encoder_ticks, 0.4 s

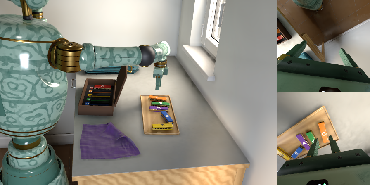R joints 94 36 -100 58 -113 91 -117, 618 -326 864, 0 0 -100, 93 37 0, 35. L joints -14 119 25 124 138 -90 69, 392 339 1033, 0 0 -100, 0 100 0, 110. Torso joints 289. Base. Camera -700 -1081 1617, 74 49 -47, 57 -82 4
3119,2460,908,2707,757,3083,718,35,1890,3397,2335,3454,3620,1028,2835,110,289,0,0,2048

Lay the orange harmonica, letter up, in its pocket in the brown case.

3097,2453,912,2684,761,3060,712,35,1889,3398,2335,3454,3620,1028,2835,110,289,0,0,2048
